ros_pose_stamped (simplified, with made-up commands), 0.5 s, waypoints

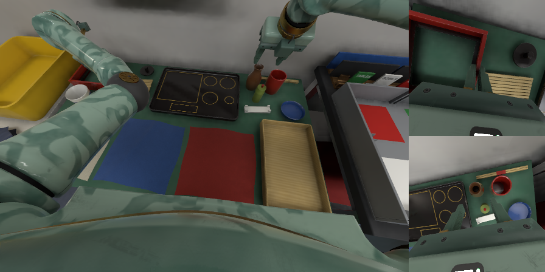R 596 -153 160, 38 1 -92, 0 -100 -1, 59. L 633 438 37, 37 -2 -93, -4 -100 0, 7. Base. Head 6 64. Camera 176 6 440, 43 4 -90, 10 -100 0
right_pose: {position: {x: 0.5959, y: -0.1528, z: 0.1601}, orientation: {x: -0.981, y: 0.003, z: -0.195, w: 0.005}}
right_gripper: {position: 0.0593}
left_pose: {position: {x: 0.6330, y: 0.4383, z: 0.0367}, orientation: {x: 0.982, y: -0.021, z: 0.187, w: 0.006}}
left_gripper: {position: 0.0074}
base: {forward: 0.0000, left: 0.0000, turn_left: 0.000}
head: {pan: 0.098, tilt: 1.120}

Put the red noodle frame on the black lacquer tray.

right_pose: {position: {x: 0.5961, y: -0.1527, z: 0.1600}, orientation: {x: -0.981, y: 0.003, z: -0.195, w: 0.005}}
left_pose: {position: {x: 0.6330, y: 0.4324, z: 0.0813}, orientation: {x: 0.982, y: -0.020, z: 0.187, w: 0.006}}
left_gripper: {position: 0.0046}
base: {forward: 0.0002, left: 0.0002, turn_left: 0.000}
head: {pan: 0.099, tilt: 1.118}
